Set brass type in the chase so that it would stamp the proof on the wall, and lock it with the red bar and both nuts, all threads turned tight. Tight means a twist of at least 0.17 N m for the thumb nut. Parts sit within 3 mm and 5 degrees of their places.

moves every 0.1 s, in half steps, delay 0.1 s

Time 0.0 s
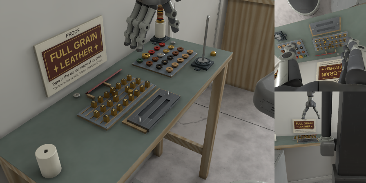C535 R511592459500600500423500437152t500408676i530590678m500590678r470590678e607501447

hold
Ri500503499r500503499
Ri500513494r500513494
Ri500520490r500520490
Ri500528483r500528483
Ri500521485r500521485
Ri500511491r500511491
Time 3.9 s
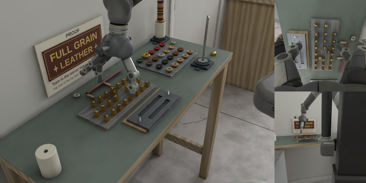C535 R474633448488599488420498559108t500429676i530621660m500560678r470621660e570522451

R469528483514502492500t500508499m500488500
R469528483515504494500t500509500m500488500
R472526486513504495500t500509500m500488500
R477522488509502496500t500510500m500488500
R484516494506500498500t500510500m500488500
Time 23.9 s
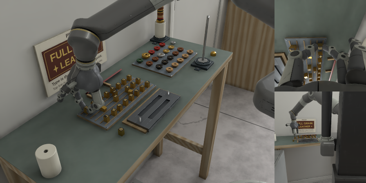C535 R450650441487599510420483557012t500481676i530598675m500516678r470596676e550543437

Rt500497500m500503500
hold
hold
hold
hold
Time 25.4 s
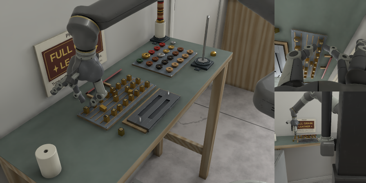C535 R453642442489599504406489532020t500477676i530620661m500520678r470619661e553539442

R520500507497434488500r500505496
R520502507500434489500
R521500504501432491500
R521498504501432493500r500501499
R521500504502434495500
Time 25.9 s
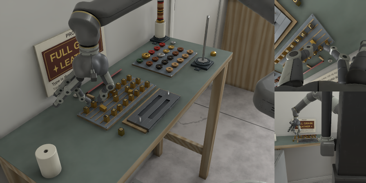C535 R459642443497600500405497469020t500477676i530624657m500521678r470624657e553540449

R521500504500434496500
R521500504501436497500
R519498505501444497500
R516502502501458497500
R508510499500474500500
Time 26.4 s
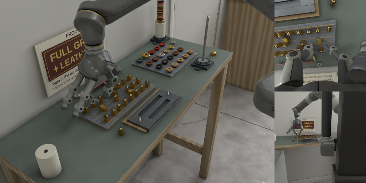C535 R464642444500600500435500424020t500477676i530624657m500521678r470625657e556538453

R503516501500488500500
R501514502
R500510500
hold
R500502500
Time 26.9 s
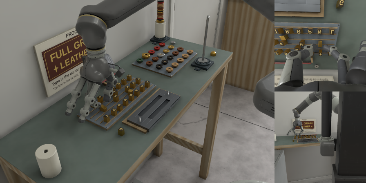C535 R464645444500600500439500421020t500477676i530624657m500521678r470625657e555539453

R501500502
hold
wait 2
R502514499
R503526501
R501526502
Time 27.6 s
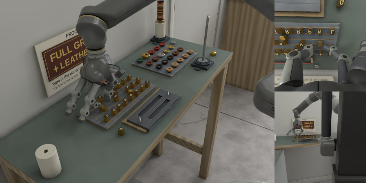C535 R464648444500600500439500421020t500477676i530624657m500521678r470625657e555540454

R501518502
R500512500
R500508500
R500506500
hold
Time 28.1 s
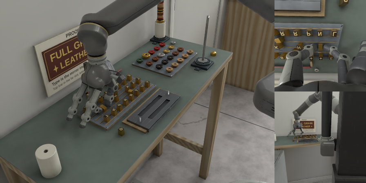C535 R464652444500600500439500421020t500477676i530624657m500521678r470625657e554541454

hold
Rt500504500m500496500
Rt500505500m500495500
hold
Rt500505500m500495500
Rt500502500m500495500
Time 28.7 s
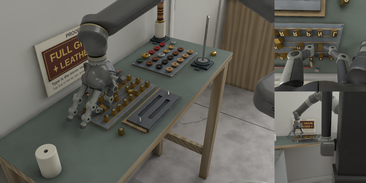C535 R464652444500600500439500421013t500481676i530624657m500517678r470625657e554541454

Rt500503499i500499501m500495498r500499501
Rt500506497i500494505m500490495r500495505
Rt500509496i500493506m500486493r500493506
Ri500492506r500493506
R500494500t500509497i500492506r500492506
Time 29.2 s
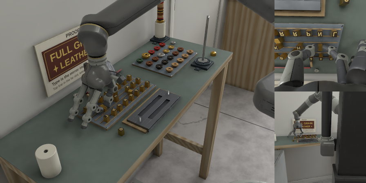C535 R464652444500600500439500421009t500482675i530618663m500515677r470618662e554541454

R500486500i500492506r500492506e505496507
R500476500i500492505r500492506
R501466502i500492505m500486495r500492505
R502460499i500492505r500492505
R502460499i500492505r500493504
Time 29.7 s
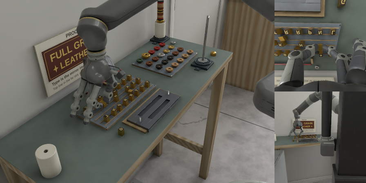C535 R464645444500600500439500421009t500483675i530605671m500515678r470606671e556538454

R500474500i500492504r500493504
hold
Ri500496502m500486494r500496502
Ri500496502r500497501
Ri500507497r500504497
Ri500507497r500507496
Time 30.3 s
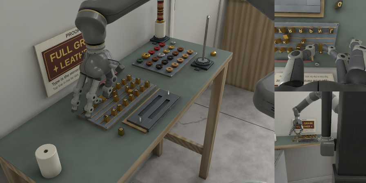C535 R464642444500600500439500421009t500483675i530596676m500515678r470598675e556537454

Ri500507496
Ri500506496r500506496
Ri500506496r500506496
Ri500506496r500506496
Ri500506496r500506496
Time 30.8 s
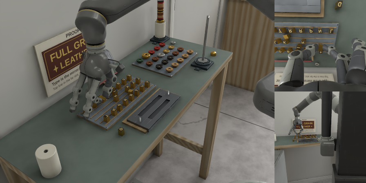C535 R464642444500600500439500421009t500483675i530607670m500515678r470609669e556537454

Ri500506496r500506496
hold
hold
R500492494500504500500
R497486484500510500500
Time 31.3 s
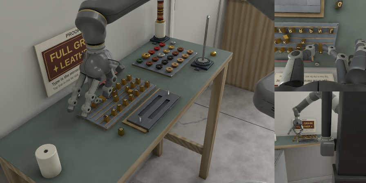C535 R464642444500600500439500421009t500483675i530614666m500515678r470615664e556537454

R493488462497522499500
R488494440497534497500
R486500426494542496500
R485500419492548497500
R485500419490550498500
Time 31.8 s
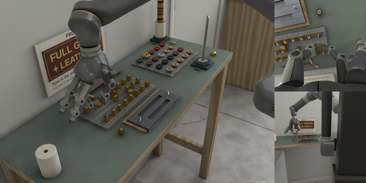C535 R462640430502600496418499442009t500483675i530614665m500515678r470615664e553540446

R484500422488548498500
R485500428487542499500
R488502440487536499500
R494512459491524499500
R498524479496514502500
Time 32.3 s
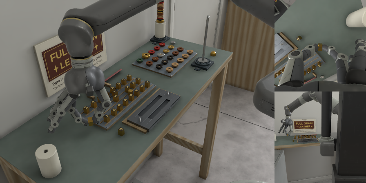C535 R458640410500599485402497479009t500483675i530614665m500515678r470615664e550543439

R500530494498506501500
R500530500
R500524500498500501500
R500516500
hold
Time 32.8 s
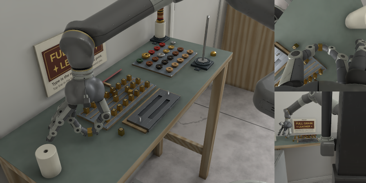C535 R458648408499599484401497483009t500483675i530614665m500515678r470615664e549545440

hold
hold
R502510499498500501500
R502522499
R503524501498502501500
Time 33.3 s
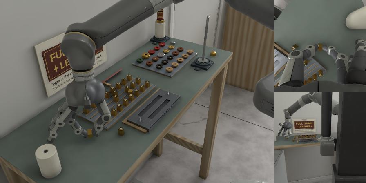C535 R458650408499599483401496483009t500483675i530614665m500515678r470615664e548546440

R500518500
R500510500
R500506500
hold
hold
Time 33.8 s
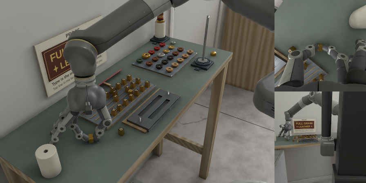C535 R458654409499598483401496484009t500483675i530614665m500515678r470615664e548547441

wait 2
Rt500507498i500505497m500489496r500504497
R502500499t500502500i500502499m500496499r500502499
Rt500499500i500498501m500501500r500499501
Rt500498500m500502500
Rt500497499i500498501m500503499r500498501
Rt500496499m500504499
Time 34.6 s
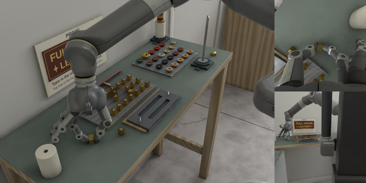C535 R458654408499598483401496484013t500481676i530613666m500517678r470616664e548547441

Rt500495500i500506496m500505500r500505496
Ri500508494r500507495
R500498500i500508494r500507494
R500490500i500505495r500505496
R500478500i500503497
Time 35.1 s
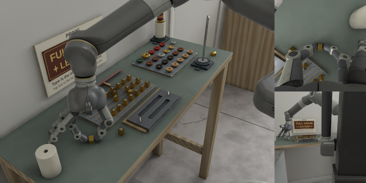C535 R458653408499598483401496484023t500476676i530622659m500522678r470622659e548547441

R500468500i500501499
R500464500i500503497
R500466500i500503497
R502472499i500505496
R501484502496500500500
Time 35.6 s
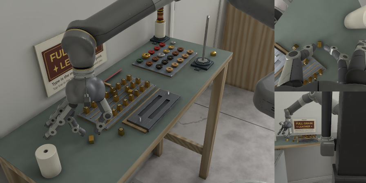C535 R458645408498598483401496484023t500476676i530620661m500522678r470624657e550543440

R502496504488500498500i500505496
R499506509474500496500i500504496
R499510513462500492500i500502498
R499510518451500492500
R499510518447500492500
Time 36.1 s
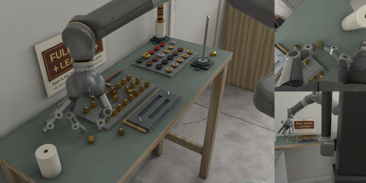C535 R458645409502592462401496485023t500476676i530625657m500522678r470624657e548550454

R498510516449500493500
R497510514456500495500
R499508509470502495500
R500504504482502499500
R502504499493500499500
